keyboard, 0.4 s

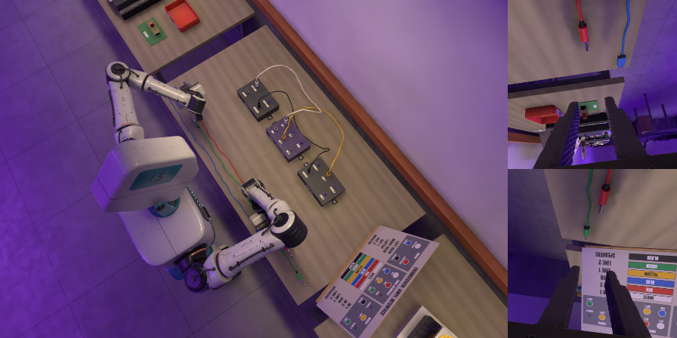R 40 1321 125, 48 52 -71, 83 0 56, 36. L -411 1321 822, -44 59 68, -84 0 -55, 36. Base. Camera 1459, -6 95 31, 100 6 0

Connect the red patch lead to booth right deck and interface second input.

R> f51 w1 L> a1 f50 s1
